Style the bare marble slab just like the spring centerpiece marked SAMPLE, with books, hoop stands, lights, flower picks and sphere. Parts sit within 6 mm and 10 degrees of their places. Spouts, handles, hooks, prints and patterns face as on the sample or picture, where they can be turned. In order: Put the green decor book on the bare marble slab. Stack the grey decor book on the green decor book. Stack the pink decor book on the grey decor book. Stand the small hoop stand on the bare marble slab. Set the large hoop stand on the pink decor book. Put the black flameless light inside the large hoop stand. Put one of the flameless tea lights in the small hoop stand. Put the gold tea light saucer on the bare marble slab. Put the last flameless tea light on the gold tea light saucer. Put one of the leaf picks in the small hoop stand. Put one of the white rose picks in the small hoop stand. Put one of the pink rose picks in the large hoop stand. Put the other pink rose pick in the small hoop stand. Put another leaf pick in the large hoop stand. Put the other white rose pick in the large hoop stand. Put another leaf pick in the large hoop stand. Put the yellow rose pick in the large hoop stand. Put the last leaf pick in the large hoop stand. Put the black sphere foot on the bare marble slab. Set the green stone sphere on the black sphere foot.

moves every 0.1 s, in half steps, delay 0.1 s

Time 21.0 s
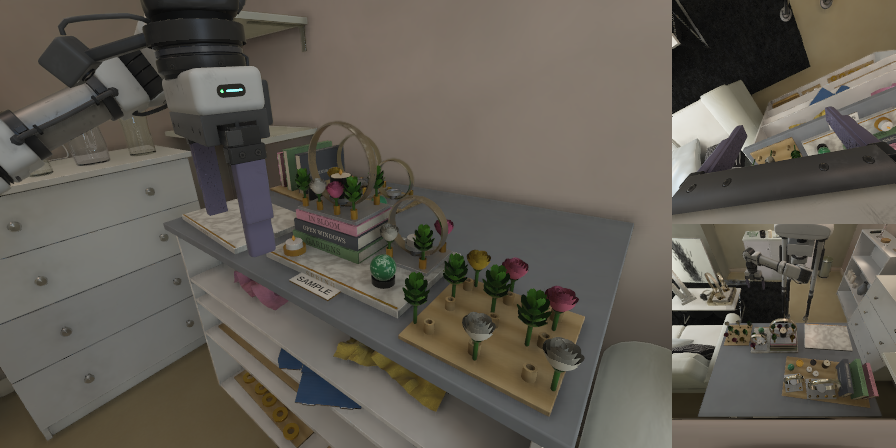C523 R475529326500600499443500582110e430489402

hold
R500494500
R500480500e500482500
R500464500e500464500
R500450500e500452500
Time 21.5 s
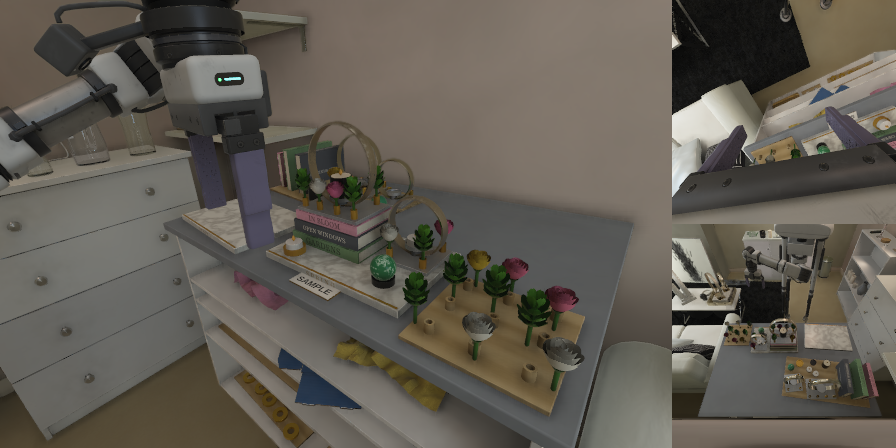C523 R475526326500600499443500582110e430487402

R500448500e499452498
R500452500e499456498
R500460500e500460500
R500472500e501464504
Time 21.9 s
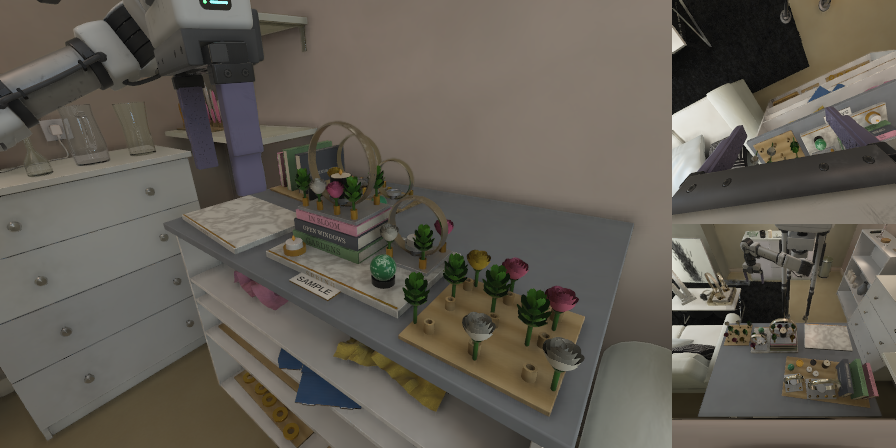C523 R475515326500600499443500582110e430477401

hold
hold
hold
hold
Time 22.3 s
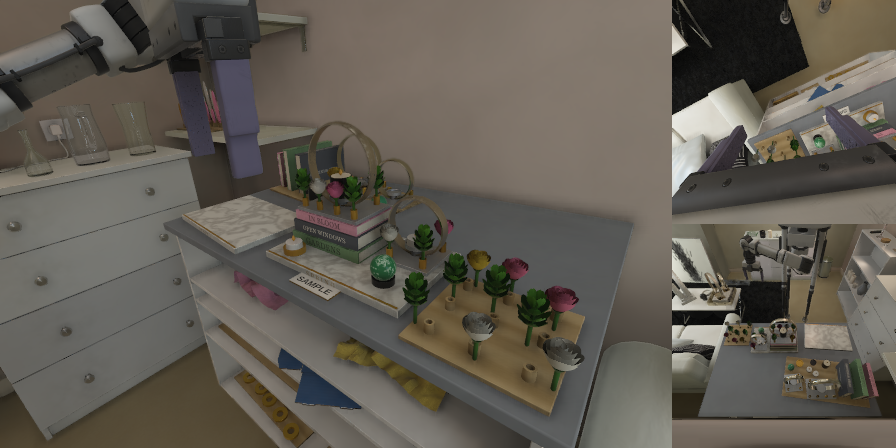C523 R475513326500600499443500582110e430473402

hold
B501499501
B504496508
B511492518
B519486531
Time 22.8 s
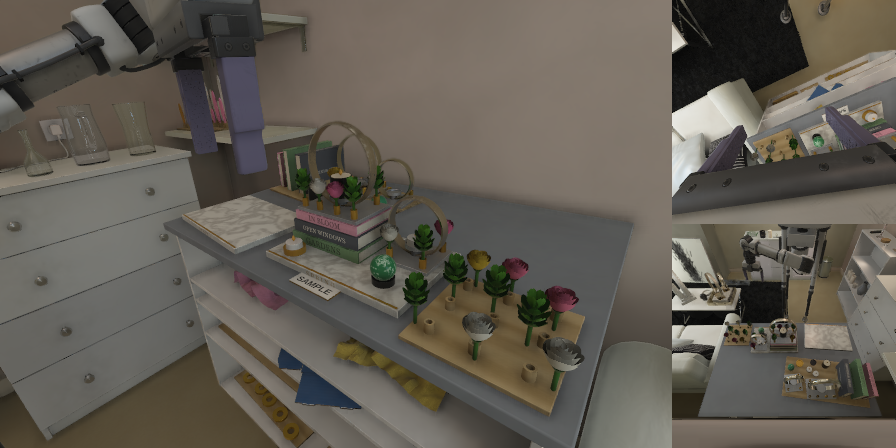C523 R476513328500600499442500581110e430473402

B526481542
B532476552
B537473560
B542470568
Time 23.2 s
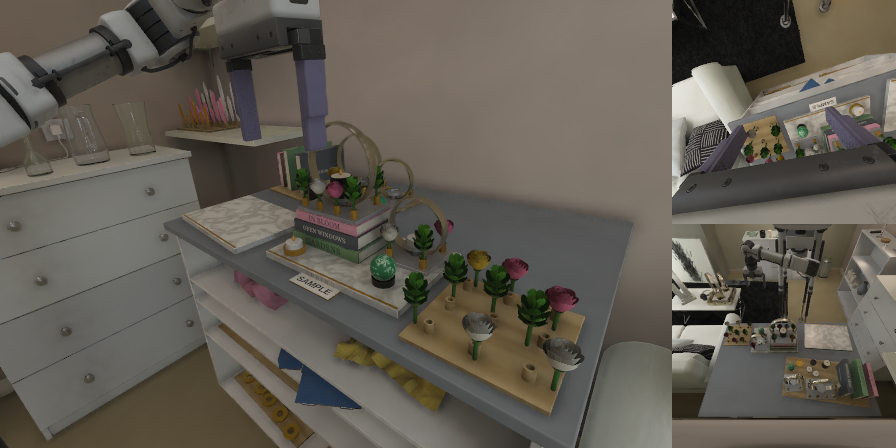C523 R486513347500600499432500573110e431473414

B546468573
B548467577
B549467578
B548467578
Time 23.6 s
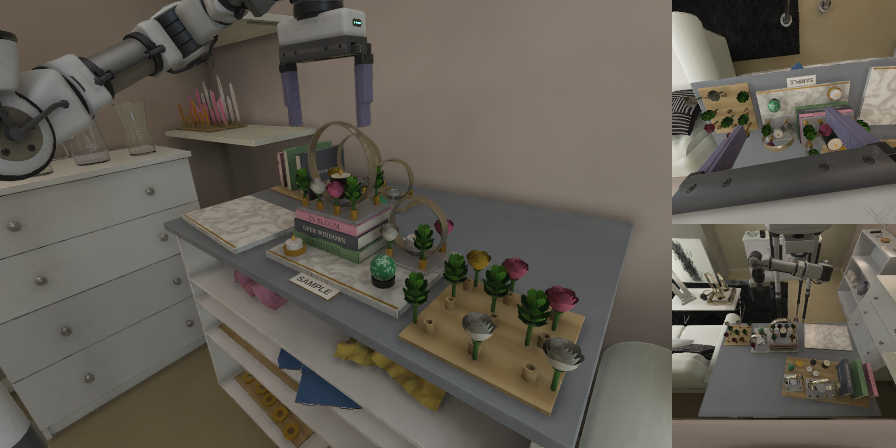C523 R498513382500600499418500557110e429473435

B547467575
B544469571
B540471565
B535475558
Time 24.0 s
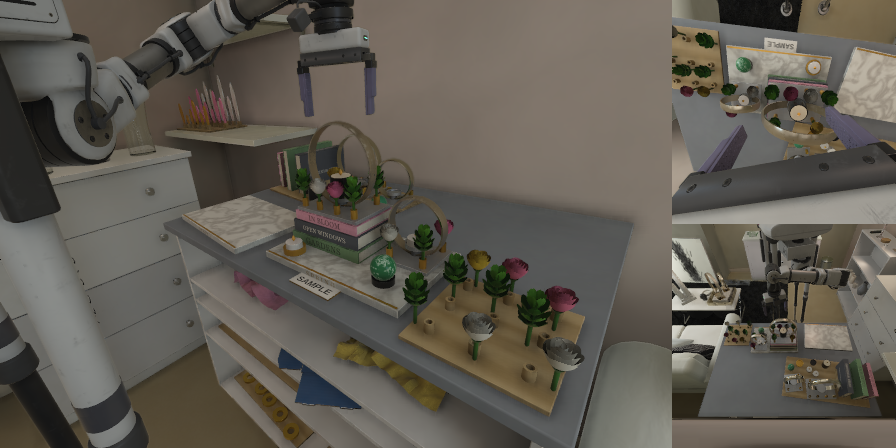C523 R501513419500600499408500538110e422473456

B530479549
B524483539
B516487527
B509493515
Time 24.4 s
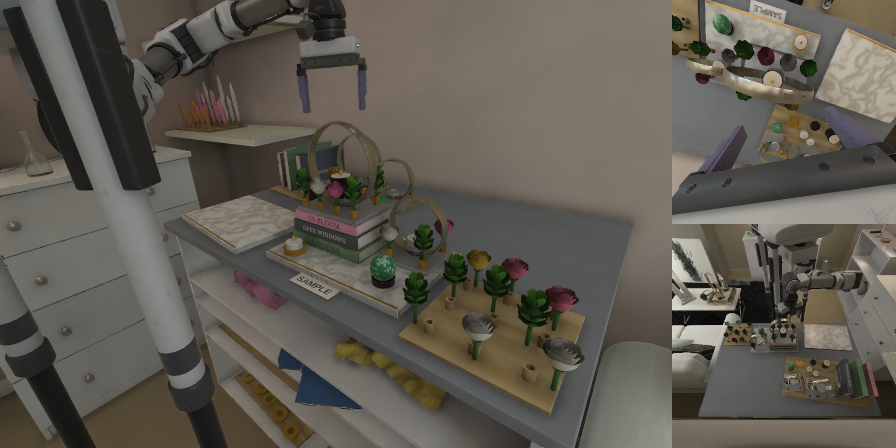C523 R499513442500600499403501525110e415473469

hold
hold
hold
hold
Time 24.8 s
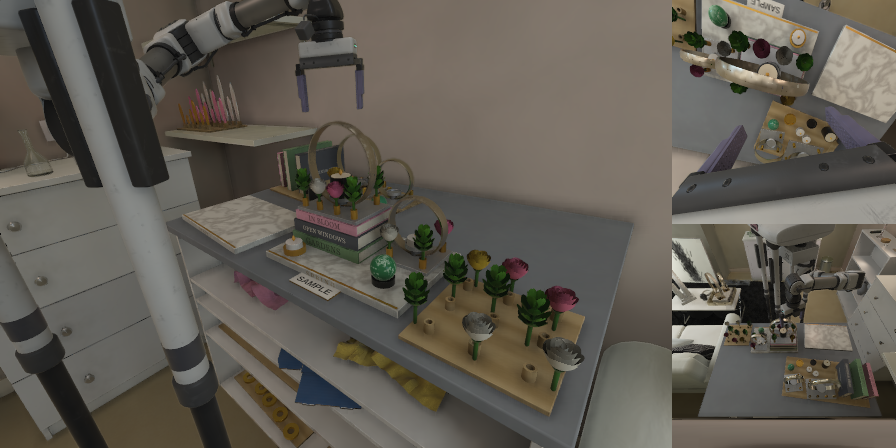C523 R498513444500600499403501524110e413473471

hold
hold
R496504514500492500460
R494508530502480499460
R488514549501468497460
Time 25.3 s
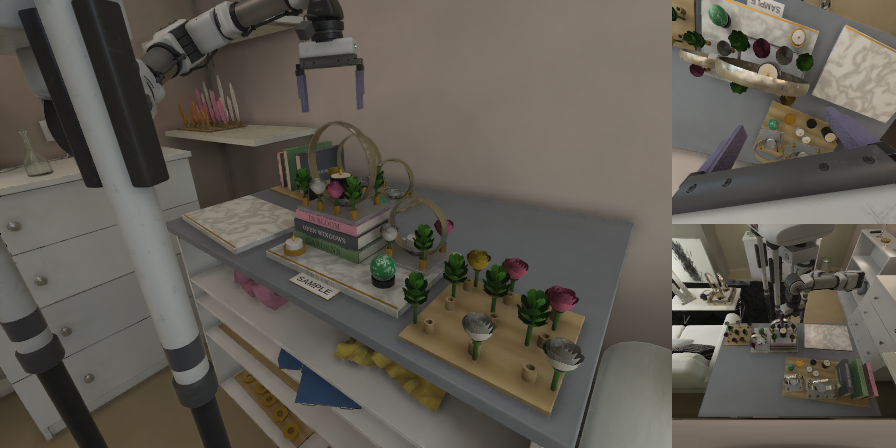C523 R498513445500600499402500522110e413473471

R484518563501458496460
R482522576502450495467
R481522583503446497500
R481522583502446495500
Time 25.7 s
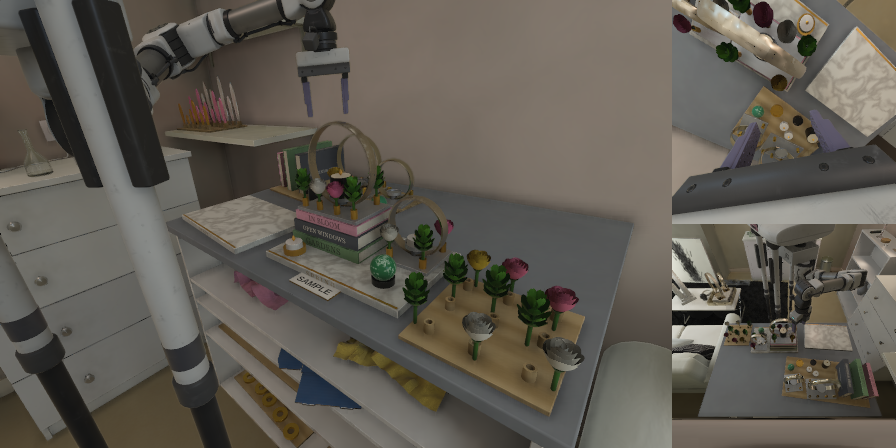C523 R495517458503600501400503493070e405474471

R479524584501446496500
R479524584501446496500
R479524586502444495500
R481522585502444493500
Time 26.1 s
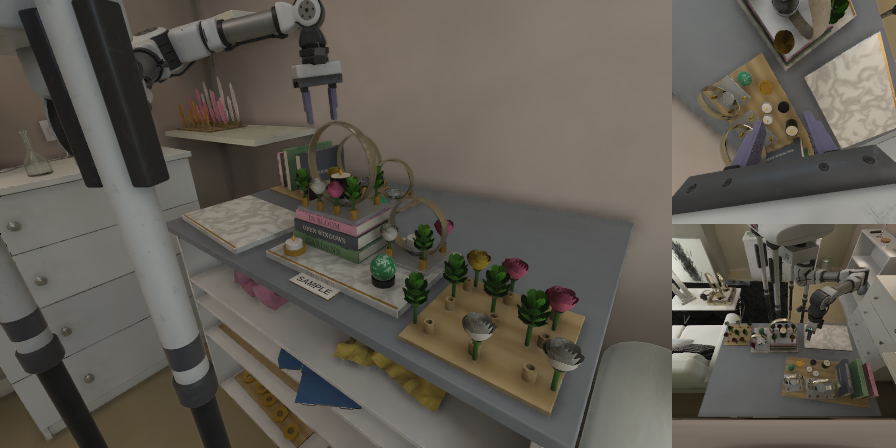C523 R490522476504600503411505455053e398475471

R479522586500446494500
R481524583499446492500
R479524584499444492500
R481522583500446494500
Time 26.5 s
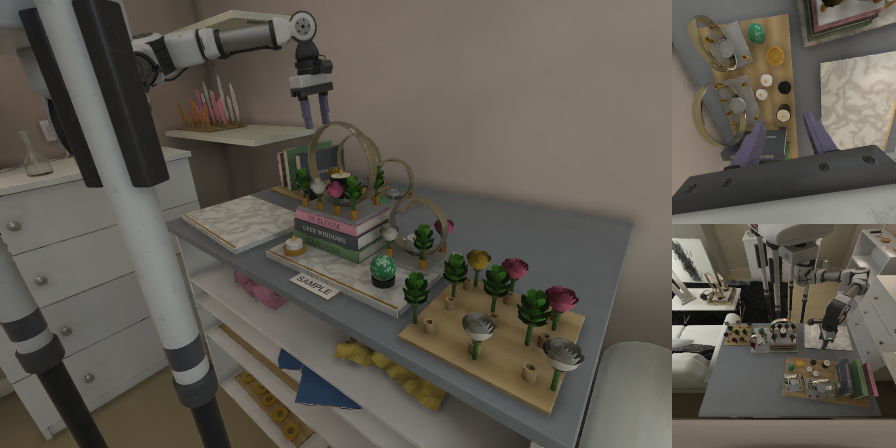C523 R486527494507600505436509424053e394478471

R481522585500446494500
R481524585499446492500
R479524584499446492500
R479522584499446490500
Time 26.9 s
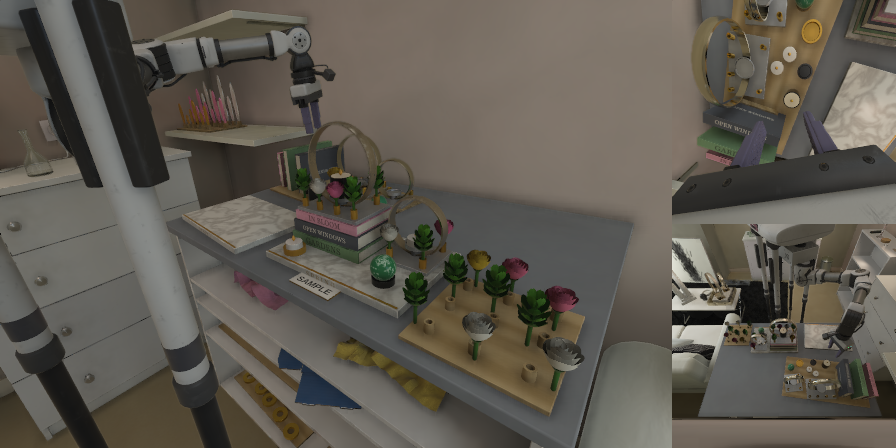C523 R482532511510599507472510405053e393481472

R481522583497446491500
R481524583497446491500
R481524583497446491500
R479522586497446491500
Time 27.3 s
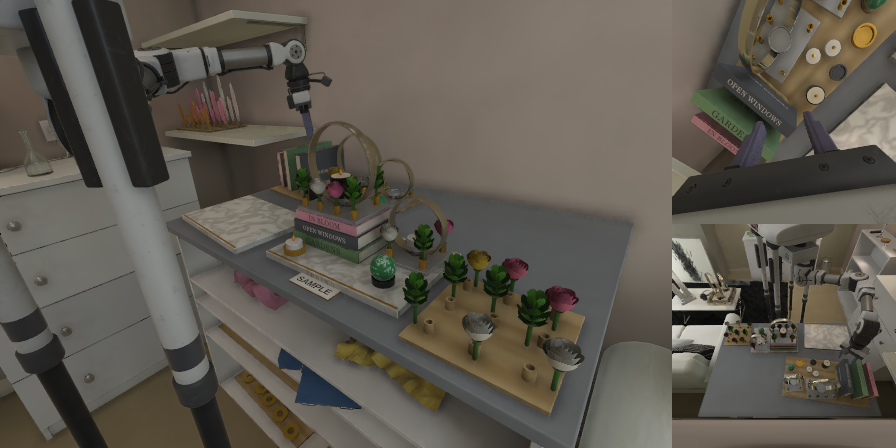C523 R478537529513599509511508401053e395484473

R481522583497446491500
R481522579497450491500
R484518569497456492500
R487514553498466494500
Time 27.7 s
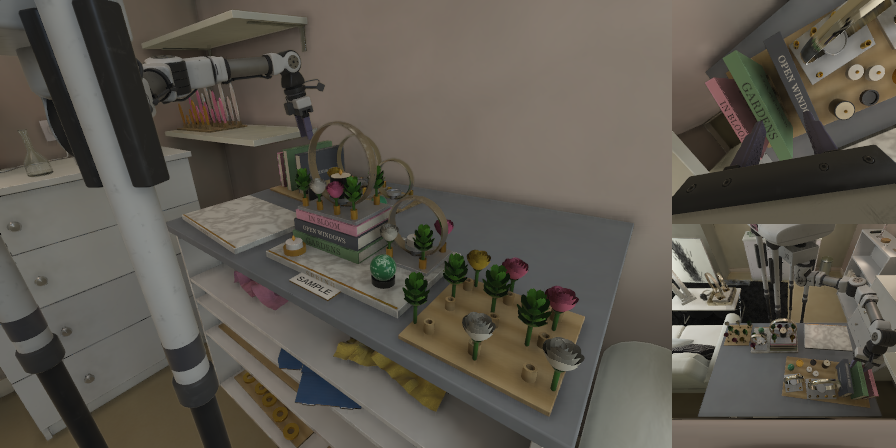C523 R473542546515598511548503413053e401489475

R494510536501476496500
R496504518501488497500
hold
R500500500500500500500
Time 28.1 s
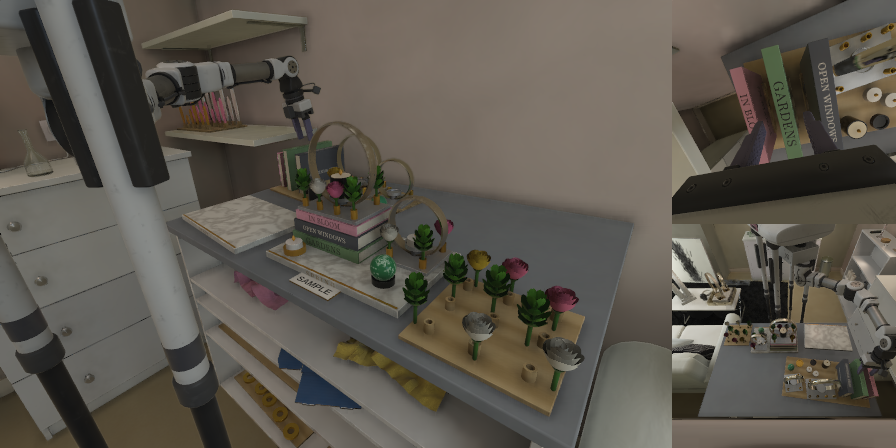C523 R471544555516598513564500423053e405491476

hold
R502504499
R504516499
R506532498498500501500
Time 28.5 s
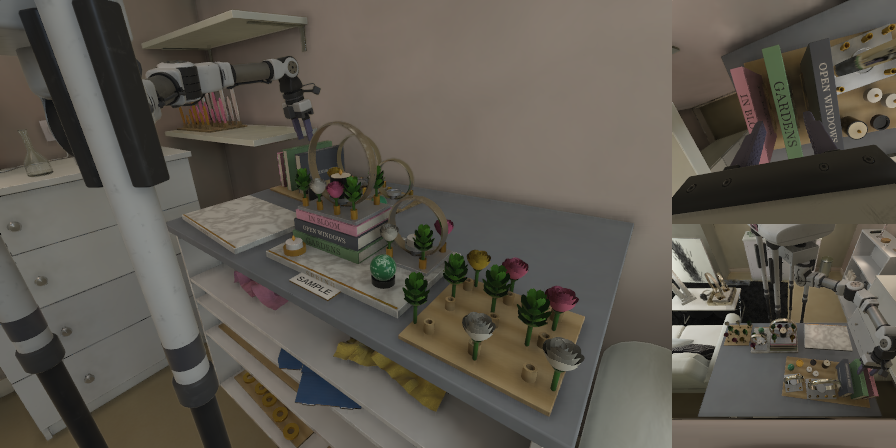C523 R471545555516598513564500423053e406491476

R506542500
R507544502500500500460
R508540504
R506534504
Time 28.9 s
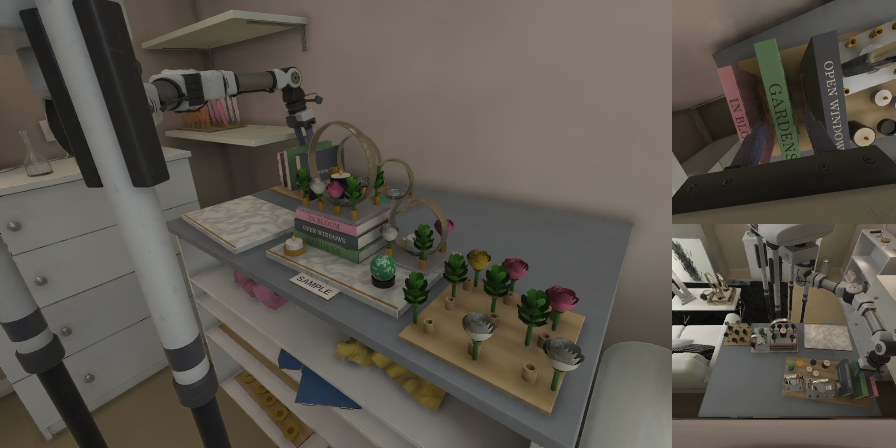C523 R473553554516598513564500423053e406495476

R503520503
hold
R500502500
R500500500
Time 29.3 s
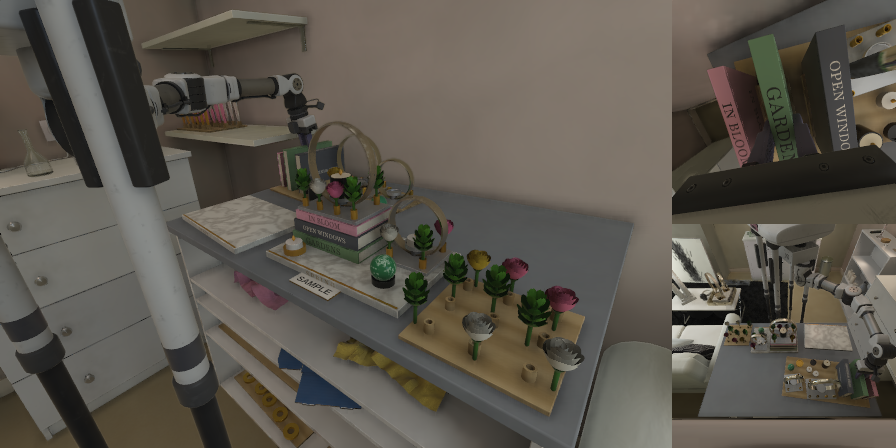C523 R473557555516598513564500423025e407498477

hold
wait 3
R500482500
R499460498
R488438489
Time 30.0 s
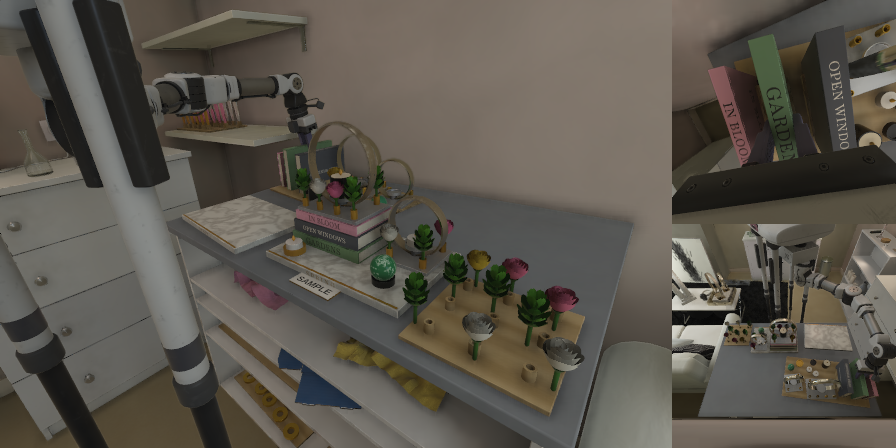C523 R473555555516598513564500423025e407497477

R472426476500498500500
R447430453501492497500
R430440434504482494500
R421448422509468488500
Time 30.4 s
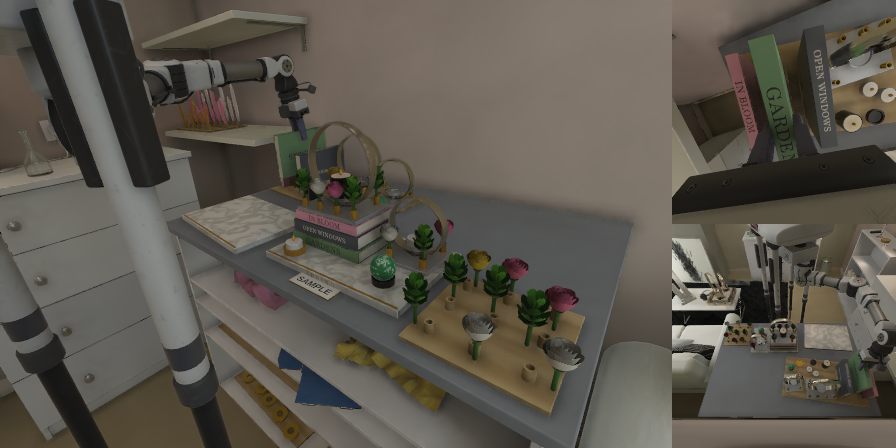C523 R466542548516598514567500426025e398490475

R426452418509458482500
R433456418509452478500
R436458421508450476500
R439462424507452472500
